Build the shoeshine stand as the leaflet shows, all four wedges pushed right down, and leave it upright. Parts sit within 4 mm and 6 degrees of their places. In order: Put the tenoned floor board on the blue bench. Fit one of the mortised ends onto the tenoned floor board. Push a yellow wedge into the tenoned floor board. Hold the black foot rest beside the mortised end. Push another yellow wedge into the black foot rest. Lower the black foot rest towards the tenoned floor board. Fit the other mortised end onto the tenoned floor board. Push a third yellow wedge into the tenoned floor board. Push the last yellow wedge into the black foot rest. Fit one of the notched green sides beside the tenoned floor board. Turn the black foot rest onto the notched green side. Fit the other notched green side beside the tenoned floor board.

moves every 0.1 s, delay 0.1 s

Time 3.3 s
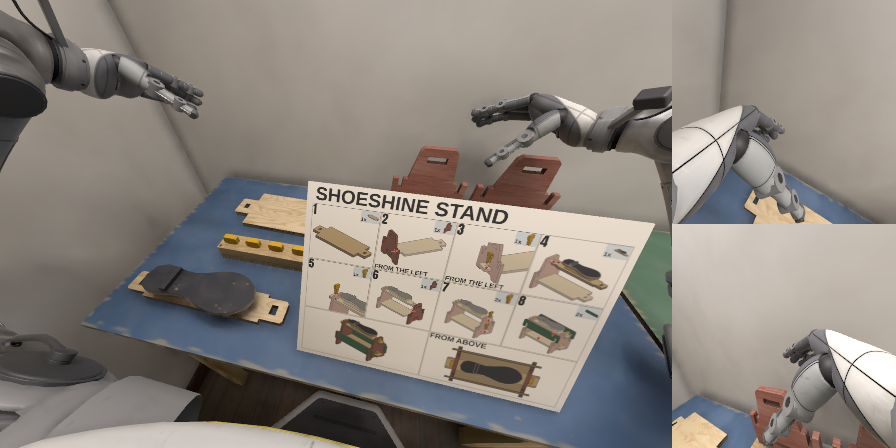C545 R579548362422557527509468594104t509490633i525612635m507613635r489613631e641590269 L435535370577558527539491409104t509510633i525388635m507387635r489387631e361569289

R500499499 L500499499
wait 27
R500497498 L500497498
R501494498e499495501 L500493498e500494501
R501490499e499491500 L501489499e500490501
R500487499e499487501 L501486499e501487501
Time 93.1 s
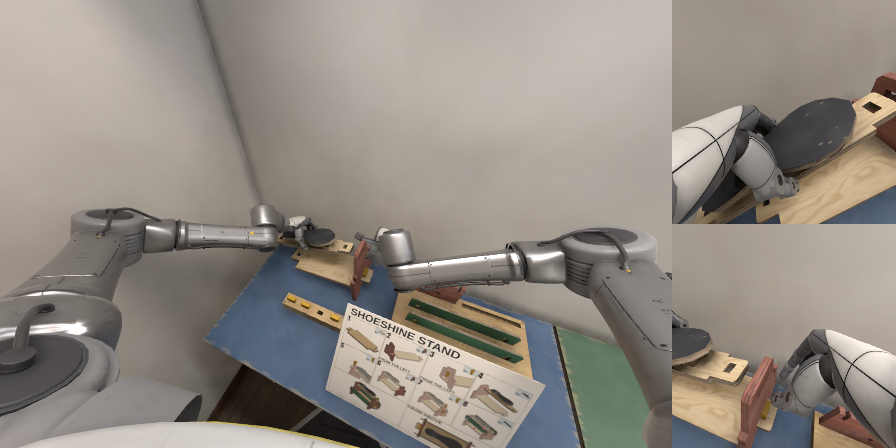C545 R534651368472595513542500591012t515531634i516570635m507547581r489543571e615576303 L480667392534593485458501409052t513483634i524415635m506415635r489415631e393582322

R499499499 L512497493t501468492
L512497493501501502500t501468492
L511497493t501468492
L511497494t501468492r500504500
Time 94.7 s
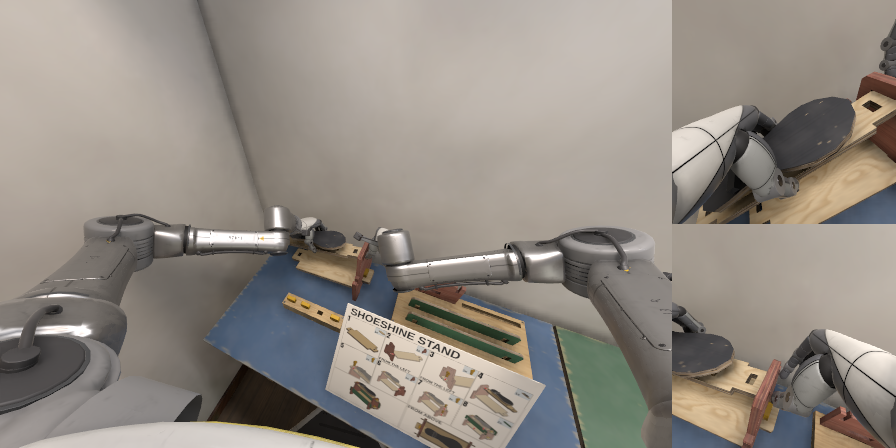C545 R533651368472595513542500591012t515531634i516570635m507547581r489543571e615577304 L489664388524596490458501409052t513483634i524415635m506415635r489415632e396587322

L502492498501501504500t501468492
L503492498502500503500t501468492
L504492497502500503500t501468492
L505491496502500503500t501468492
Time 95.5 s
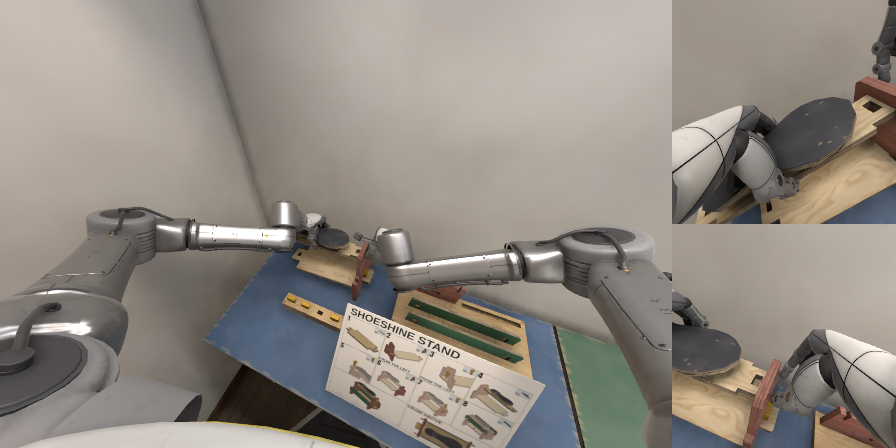C545 R533651368472595513542500591012t515531634i516570635m507547581r489543571e615577304 L491659387514599493458500409052t513483634i524415635m506415635r489415632e398584325

Lt501468492
Lt501468492
Lt501468492
Lt501468492
Lt501468492
Lt501468492
R499499499 L503497497t501468492
R498499499 L506497496t501468492
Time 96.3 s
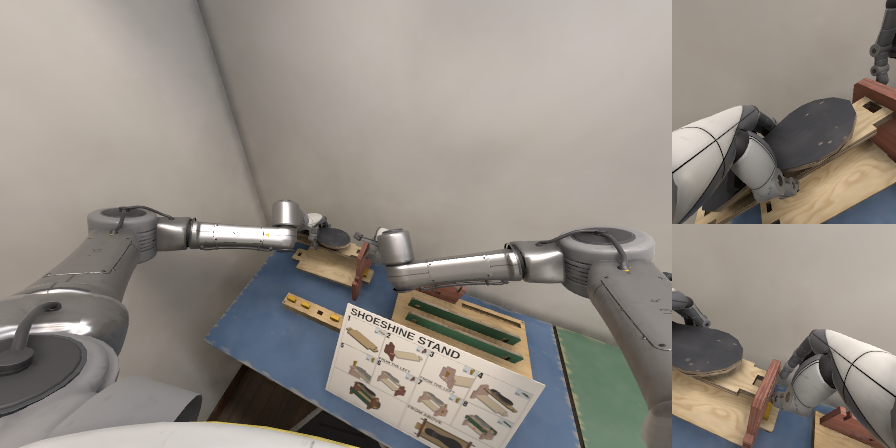C545 R533651368472595513542500591012t515531634i516570635m507547581r489543571e614577304 L491659387514599493458500409052t513483634i524415635m506415635r489415632e398584325

R498499499 L509496495501500501500t501468492
L511496494t501468492e509500506
Re499497502 L512496493t501468492
L511496494t501468492
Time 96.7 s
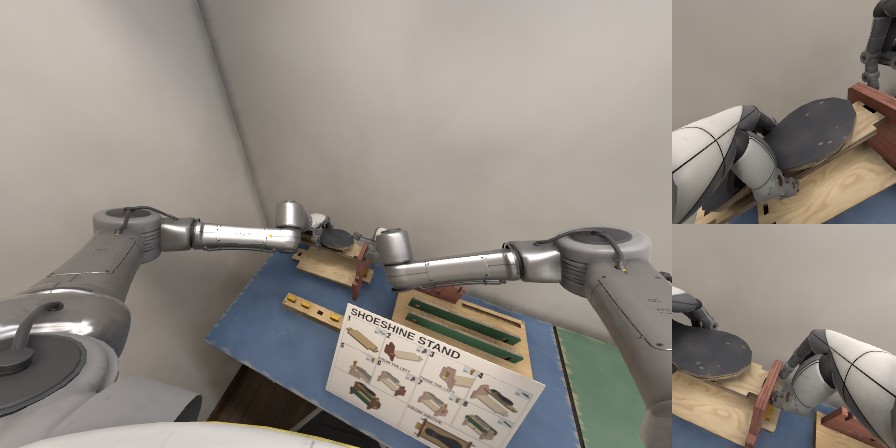C545 R532651368472595513542500591012t515531634i516570635m507547581r489543571e614577304 L494658386513599494458500409052t513483634i524415635m506415635r489415632e400584326

L509497494t501468492
L507497495t501468492
L505498496t501468492
Lt501468492
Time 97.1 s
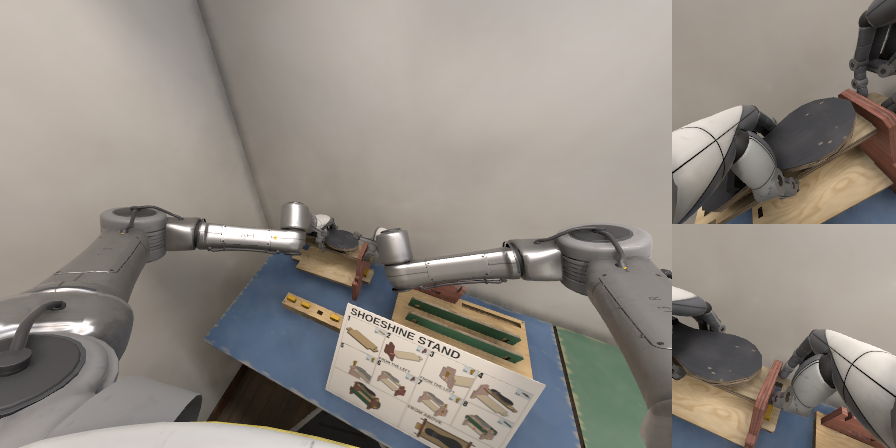C545 R532651368472595513542500591012t515531634i516570635m507547581r489543571e614576304 L498657384513599494458500409052t513483634i524415635m506415635r489415632e402585327

Ri500501500 L502498498t501468492
Lt501468492
Lt501468492
Lt501468492i499517497
Rt500499500i500502501 Lt501468492
R505495497501499500500t499495500i499507501 Lt501468492
R512490493t498491500i499511500 Lt501468492
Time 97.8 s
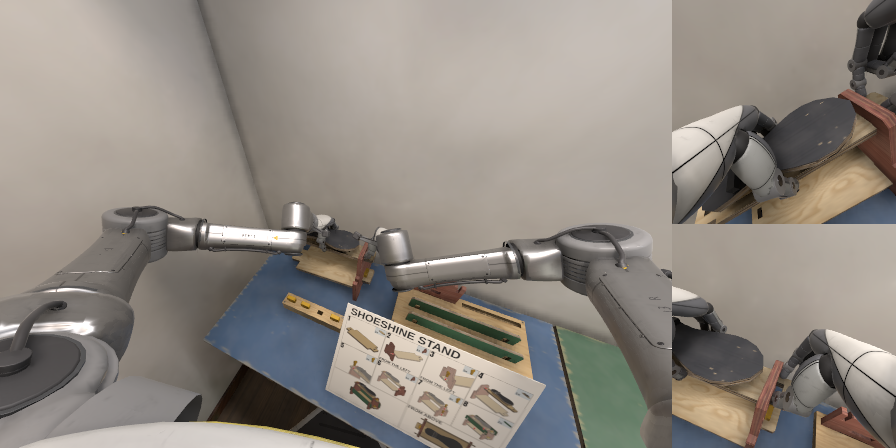C545 R532651368472595513542500591012t515531634i517570635m507547581r489543571e614576304 L498657384513599494458500409052t513483634i524415635m506415635r489415632e402585327

R510487490502496497500t499493500i500508500 Lt501468492
R501487489505492493500t499497500i500502500 Lt500468492
R493487490507489489500i500499500 Lt500468492r499504499
R488488490507488488500e490488510 Lt500468492
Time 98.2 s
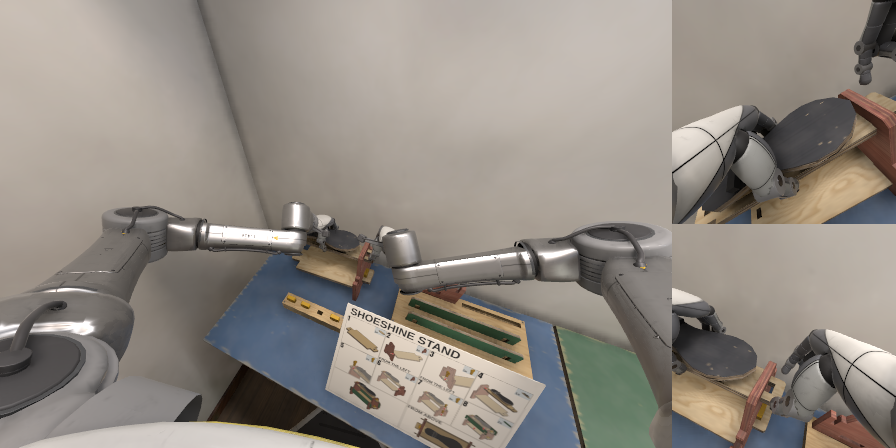C545 R535646365476596515536494593025t514523634i516580636m507547580r489543571e617573303 L498657384513599494458500409052t513483634i524415635m506415635r489415632e402585327

R486490490506488489500e489489510 Lt500468492
R486491490506486490500e490492508 Lt500468492
R486495489505485492500i500499500e493493506 Lt500468492
R484497487504484495500e496494504 Lt500468492
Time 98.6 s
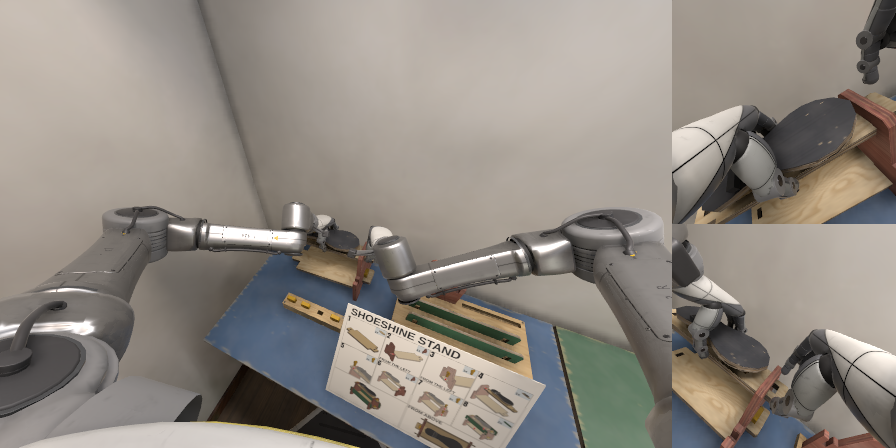C545 R530642362489597522515480597024t514523634i516579636m507547580r489543571e614569307 L498658384513599494458500409052t513483634i524415635m506415635r488415631e403585327

R482501486502482497500e498496502 Lt500468492
R481504487500482499500e499498501 Lt500467492
R481505487499482501500e501498500 Lt500468492
R481507487499481502500 Lt500468492
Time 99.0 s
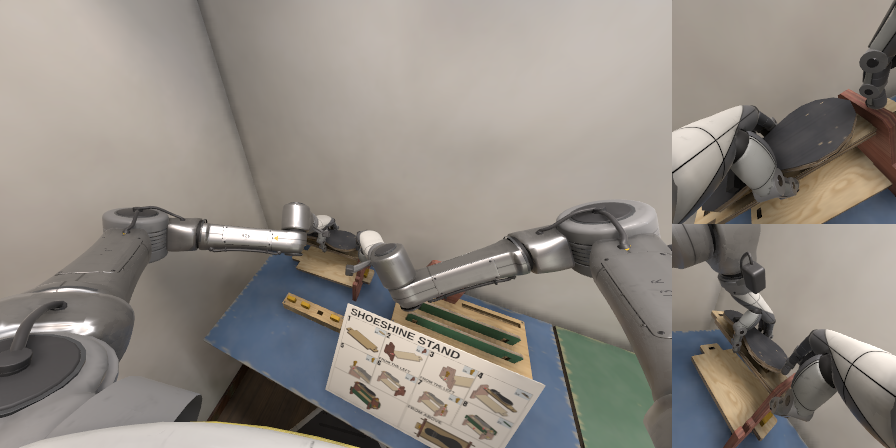C545 R521643356488597522486476596023t514523634i516578636m507547580r489543571e612567308 L498658384513599494458500409052t513483634i524415635m506415635r488415631e402585327

R482508488498482503500 Lt500468492
R482510488497482504500 Lt500468492
R482511488496482504500 Lt500468492r501504500
R482511488496482505500e498505500 Lt500468492
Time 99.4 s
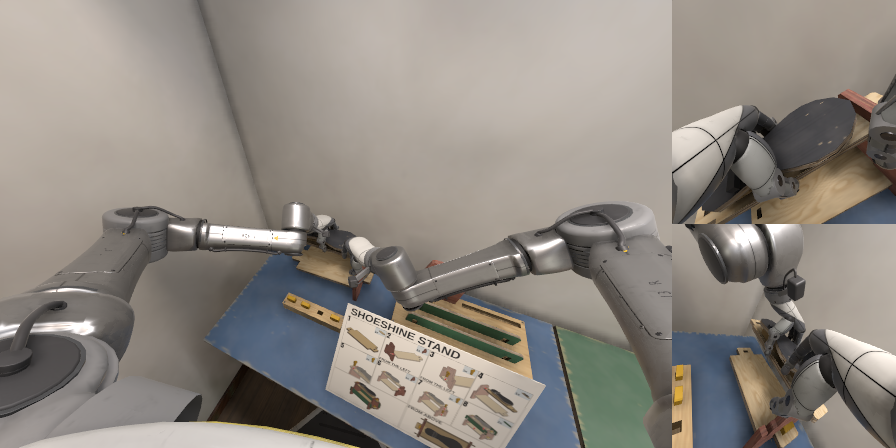C545 R513647352481597516464478591023t514523634i516578636m507547580r489543571e612568308 L498658384513599494458500409052t513483634i524415635m506415635r488415631e402585327

R483512487495482505500 Lt500468492
R484513487495483504500 Lt500468492
R485514487494483504500 Lt500468492
R487515487494483504500 Lt500468492
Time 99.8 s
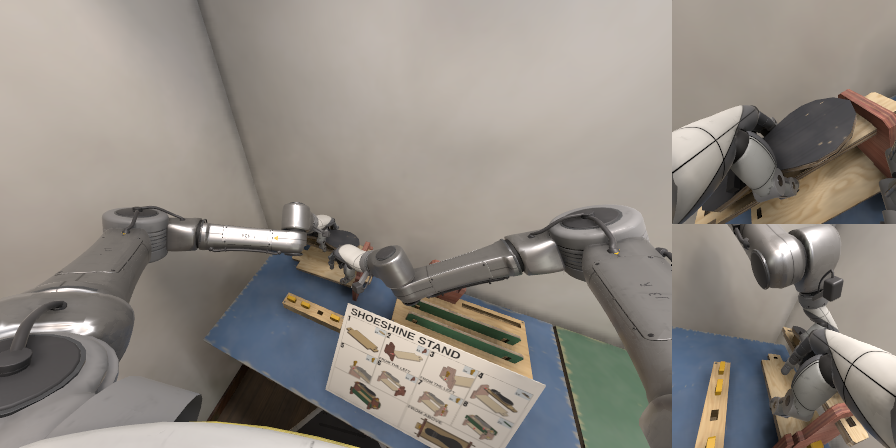C545 R505652346473596504442481579023t514523634i516578636m507547580r489543571e611570308 L498658384513599494458500409052t513483634i524415635m506415635r489415632e402585327

R489517486493483503500 Lt500468492
R492519485493483502500 Lt500468492
R497522484492484502500 Lt500468492
R503526482490485500500 Lt500468492
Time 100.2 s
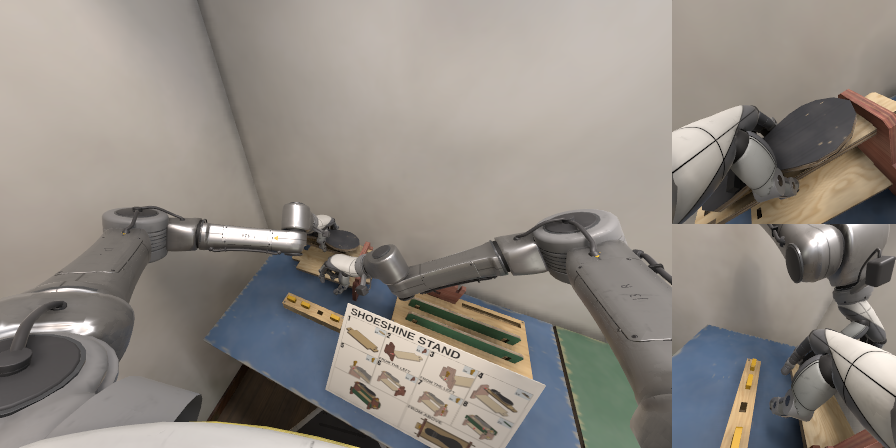C545 R499661339471595485422486561023t514523634i516578636m507547580r489543571e605575310 L498658384513599494458500409052t513483634i524415635m506415635r489415632e402585327

R507528482490486499500 Lt500468492
R511528483490488498500 Lt500468492
R511525484491490497500 Lt500468492
R510520487494492497500 Lt500468492
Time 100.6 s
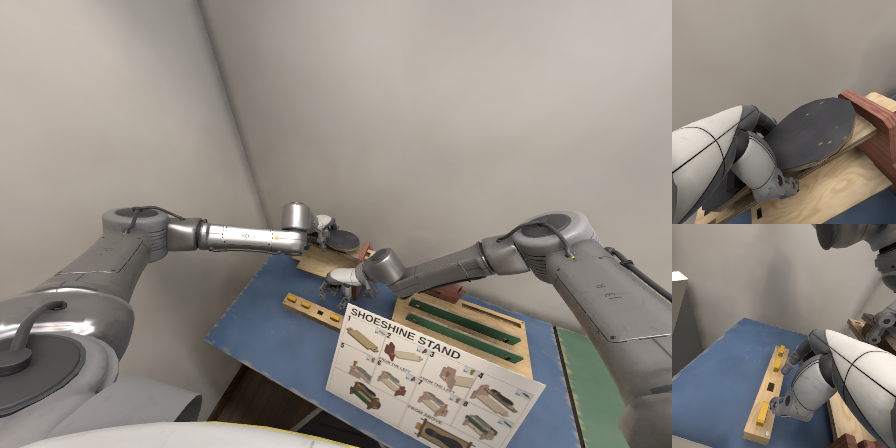C545 R502672332477592468412494547023t514523634i516578636m507547580r489543571e600576311 L498658384513599494458500409052t513483634i524415635m506415635r489415632e402585327

R506512492496495498500 Lt500468492
Lt500468492
Lt500468492
Lt499468492
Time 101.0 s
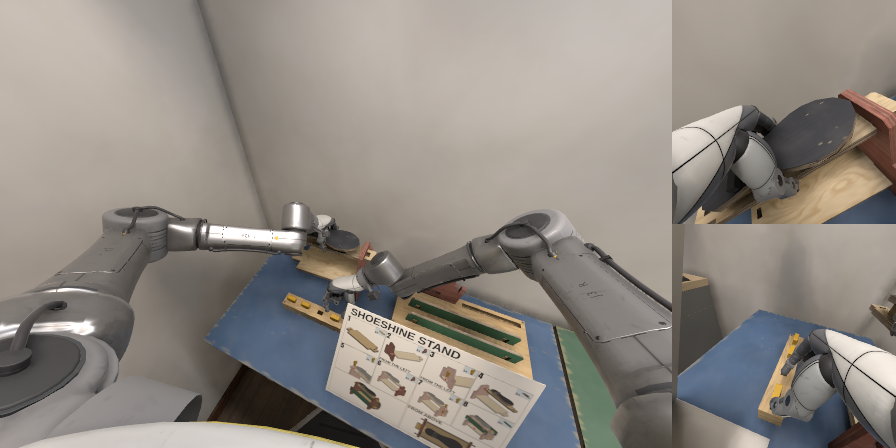C545 R504678328482590460408500540023t514523634i516578636m507547580r489543571e596577313 L498658384513599494458500409052t513483634i524415635m506415635r489415632e402585327

Lt499468492
R501499498 Lt499468492
Lt499468492
Lt499468492
Lt499468492
Lt499468492
Lt499468492
Lt499468492
Lt499468492
R501502499 Lt499468492
R501507498 Lt499468492
R501511498 Lt499468492
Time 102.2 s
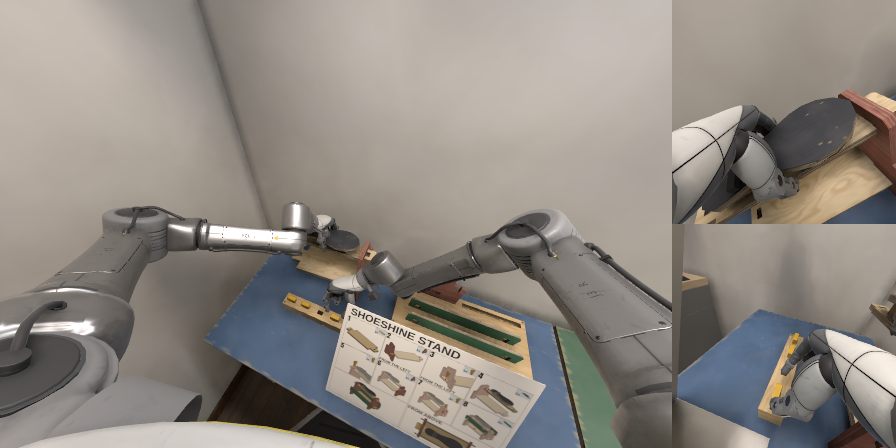C545 R504679328482590460409500540023t514523634i516578636m507547580r489543571e596577313 L498658384513599494458500409052t513483634i524415635m506415635r489415632e402585327

R501512498 Lt499468492
R501511499 Lt499468492
R500509498 Lt499468492
R501506499 Lt499468492
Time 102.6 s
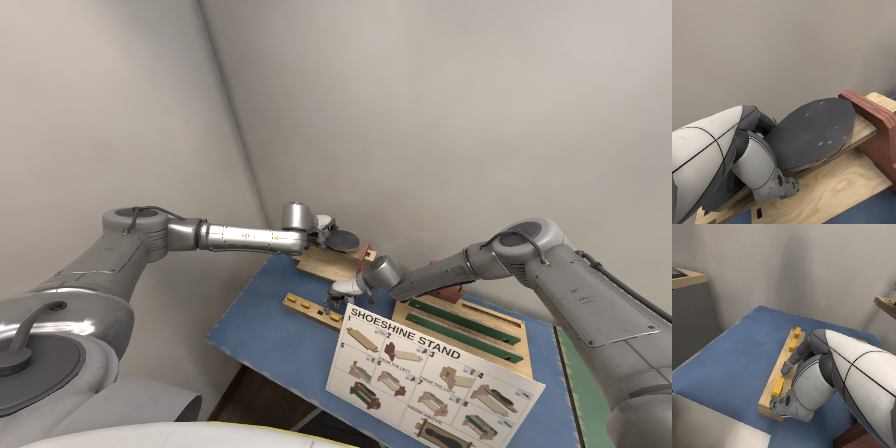C545 R504684328482590460408500540023t514523634i516578636m507547580r489543571e595582312 L498658384513599494458500409052t513483634i524415635m506415635r489415632e402585327

Lt499468492
Lt499468492
Lt499468492
Lt499468492
Lt499468492
Lt499468492
Lt499468492
Lt499468492
Lt499468492
Lt499468492
Lt499468492
Rt501504500i500495500 Lt499468492
Rt501505500i500494500 Lt499468492
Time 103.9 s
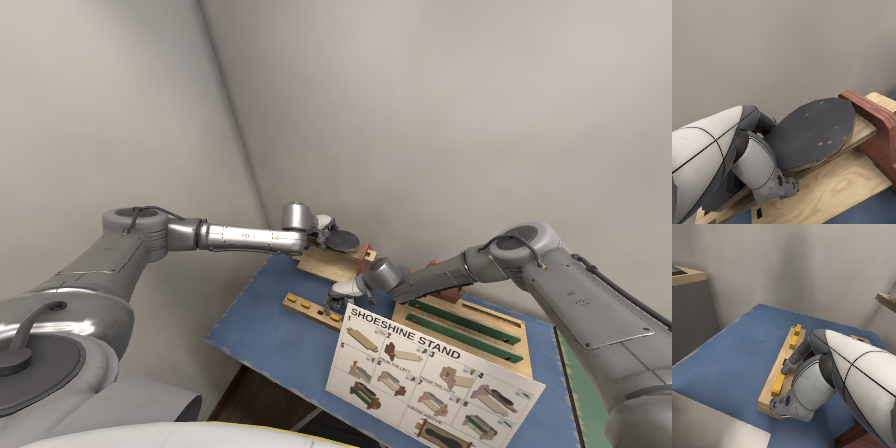C545 R504686328482590460409500540023t514523634i516578636m507547580r489543571e594583311 L498658384513599494458500409052t513483634i524415635m506415635r489415632e402585327

Rt501505500 Lt499468492
Rt500503499i500496499 Lt499468492
Rt501508498i501491498m500500498r500500498 Lt499468492
Rt501513497i502486496m500500496r500500497 Lt499468492
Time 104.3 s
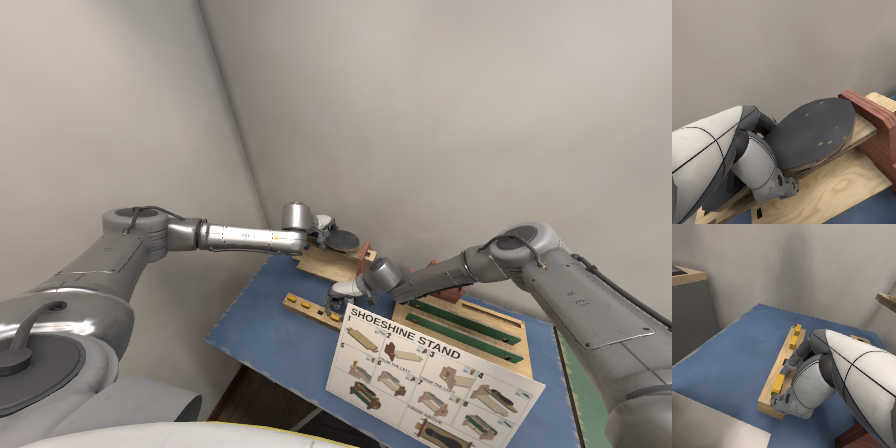C545 R504686328482590460409500540017t515527634i516573636m507547580r489543571e594583311 L498658384513599494458500409052t513483634i524415635m506415635r489415632e402585327

Rt501513497r500500497 Lt499468492r499505499
Rt501512497i501488497m500500497r500500497 Lt499468492
Rt501512497i501489497m500500497r500500497 Lt499468492m500511497
Rt501511498m500500497r500500497 Lt499468492
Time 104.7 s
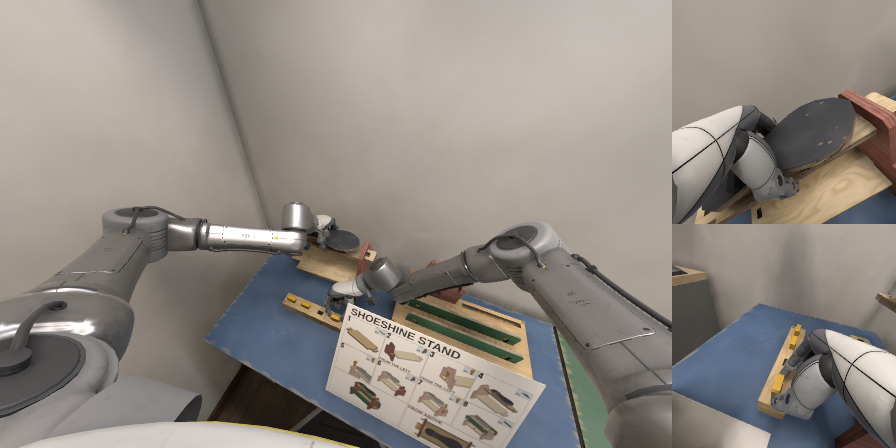C545 R504686328482590460409500540015t515528634i517571635m507547576r489543568e594583311 L498658384513599494458500409052t513483634i524415635m506415635r488415631e402585327

Rt500510498i501490498m500500497r500501497 Lt499468492r500504500
Rt500510498m500500497r500501497 Lt499468492
R501493498t500510498i501491498m500500497r500501497 Lt499468492
R501483498t500508498i501492498m500500497r500501497 Lt499468492
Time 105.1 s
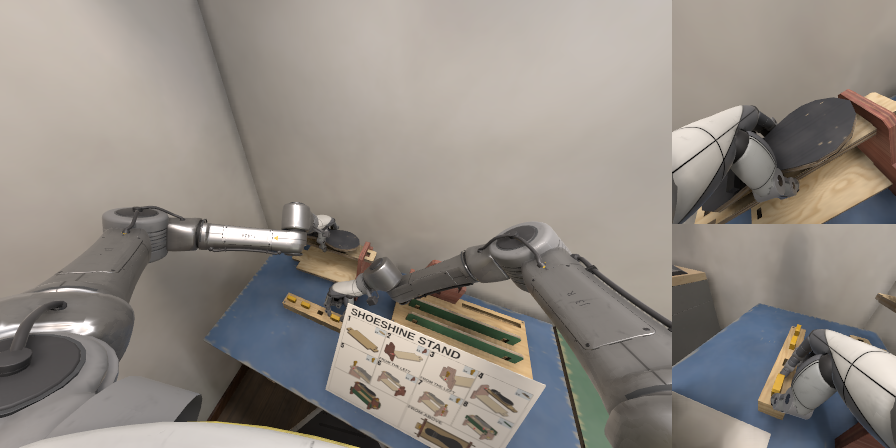C545 R504686328482590460409500540015t515528634i516572635m507547572r489544564e594583311 L498658384513599494458500409052t513483634i524415635m506415635r488415632e402585327

R502473500t500507498i501493498m500501497 Lt499468492
R505466502500502501500t500506499i501494499r500501499 Lt499468492
R512462507498505501500t500506499i501495499m500501500r500501501 Lt498468492
R521459513497509501500t500508498i501493498 Lt498468492
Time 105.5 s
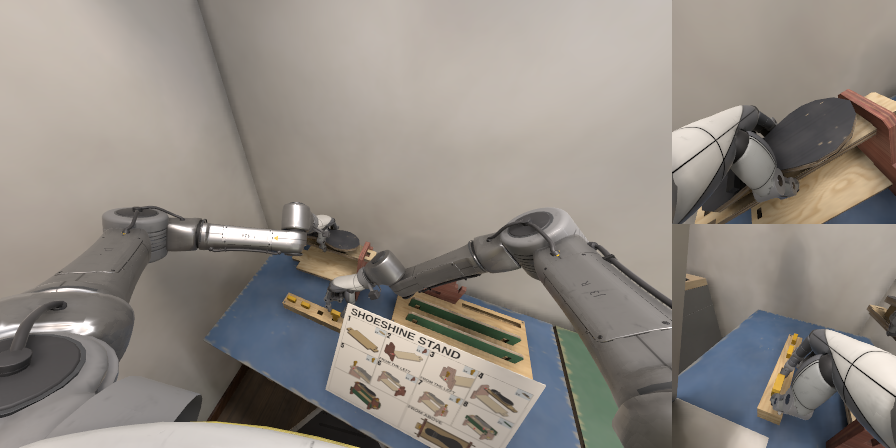C545 R505676329482590461409500542016t515528634i516572635m507548569r489545561e598575313 L499658384513599494458500409052t513483634i524415635m506415635r488415632e403585327

R526457517497513502500t500508498r500501500 Lt498468492
R527457519497515502500t500508498r500500499 Lt498468492
R524462518497516502500t500510498i501490498m500500499 Lt498468492r501505499
R519469516498517501500t501512497i502488497 L501497498t498468492
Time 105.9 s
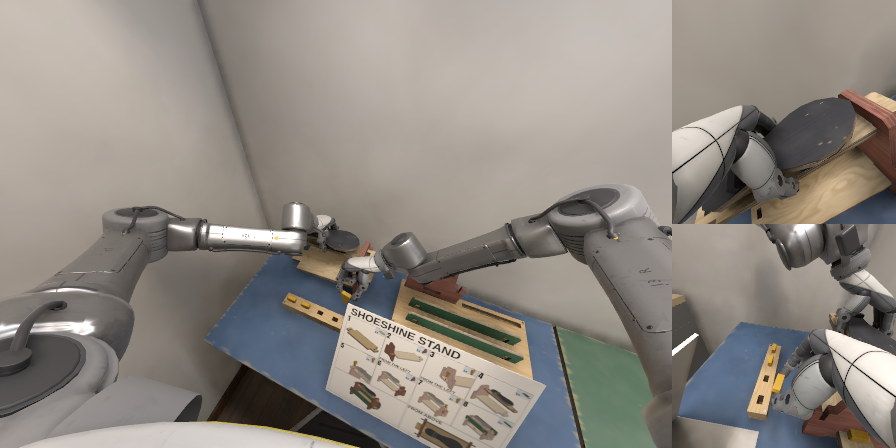C545 R514658336473588461418500557016t515528634i517572635m507549569r489546561e610561310 L498658384513599494458500409052t513483634i524415635m506415635r488415632e402585327

R513476513500518500500t501513497i502487497 Lt498468492
R509481512501519500500t500512497i501488497m500500499 Lt498468492
R507486510501519500500t500511498r500501499 Lt498468492r500504499
R506489509502518499500t500511498i501489497 Lt498468492
